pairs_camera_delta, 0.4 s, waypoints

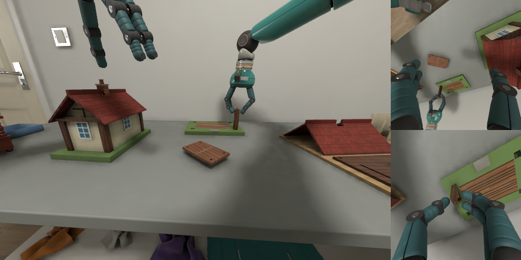R 172 -83 529, -4 95 31, -88 -19 44, 22, tips 0 -20 145, 12 19 147, -12 18 147. L -137 -134 233, 14 86 50, -82 -18 54, 126, tips 0 75 145, 12 -74 147, -12 -74 147. Base. Head -46 18. Camera 183, 0 -95 -31

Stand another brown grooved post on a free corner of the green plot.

R: position x=+10 y=-46 z=-4 rotation rx=+0.1 ry=+6.6 rz=+1.6 grip=-1 thumb thumb_x=+0 thumb_y=+0 thumb_z=+0 index index_x=+0 index_y=+0 index_z=+0 middle middle_x=+0 middle_y=+0 middle_z=+0 | L: position x=+0 y=+0 z=-1 | base forward=+0 left=+0 turn_left=+0.0
